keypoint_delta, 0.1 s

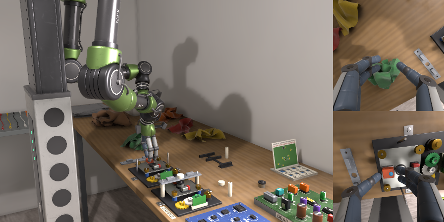R -79 472 1267, 5 100 -2, 44 -4 -90, 34, tips 0 -25 145, 12 25 147, -12 28 147. L -77 383 1498, 26 96 9, -28 16 -95, 34, tips 0 26 145, 12 -25 146, -12 -25 147. Base. Camera 1330, 0 22 98, 100 2 0

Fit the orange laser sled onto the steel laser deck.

R500498500502500496498501504t500500500i500499500m500497499 L500500500502500504499501496t500500500i500500500m500500500 B500500500
